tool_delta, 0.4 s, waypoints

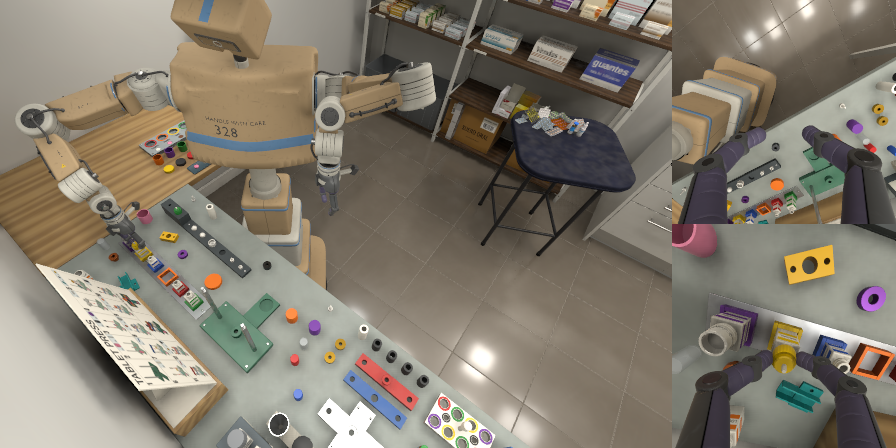R -653 1001 649, 0 100 1, 90 0 -43, 21, tips 0 -19 146, 0 19 146. L 6 779 658, 0 100 -1, 38 -1 -93, 37, tips 0 27 146, 0 -27 147. Base. Camera 1081, 3 80 60, 100 -4 0

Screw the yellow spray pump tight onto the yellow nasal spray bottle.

R500500499500500479508t500495500i500503500 L500500500500500500501t500499500i500500500 B500500500
